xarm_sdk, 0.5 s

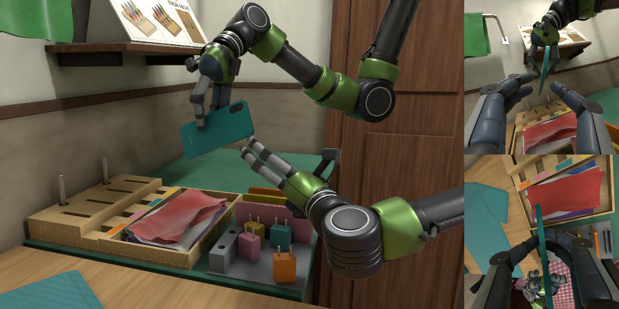R 562 19 237, 22 24 -94, -44 -84 -32, 2, tips 0 -10 145, 12 10 146, -12 10 147. L 461 88 201, 71 -53 47, -42 -85 -32, 26, tips 0 22 146, 12 -21 146, -12 -21 147. Base. Camera 467 710 350, 6 -97 -25, -100 -6 -1
right.set_servo_cartesian([562.1, 19.2, 236.5, -161.4, -4.7, -29.0])
right.set_gripper_position(15)
right.move_thumb(0.0, -9.5, 144.6)
right.move_index(11.5, 9.7, 146.3)
right.move_middle(-11.5, 9.8, 146.7)
left.set_servo_cartesian([461.2, 88.4, 200.9, -34.3, -55.3, -177.3])
left.set_gripper_position(176)
left.move_thumb(0.0, 22.1, 145.6)
left.move_index(11.5, -21.2, 146.5)
left.move_middle(-11.5, -21.2, 146.6)
base.move(0.0, 0.0, 0.0)

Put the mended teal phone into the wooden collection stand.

right.set_servo_cartesian([562.1, 19.2, 236.9, -161.3, -4.7, -29.0])
right.set_gripper_position(0)
right.move_thumb(0.0, 8.5, 135.6)
right.move_index(11.5, -7.2, 138.4)
right.move_middle(-11.5, -8.2, 137.8)
left.set_servo_cartesian([467.9, 78.5, 205.3, -34.5, -55.1, -177.3])
left.set_gripper_position(179)
left.move_thumb(0.0, 22.0, 145.6)
left.move_index(11.5, -21.1, 146.5)
left.move_middle(-11.5, -21.1, 146.7)
base.move(-0.1, 0.1, 0.0)
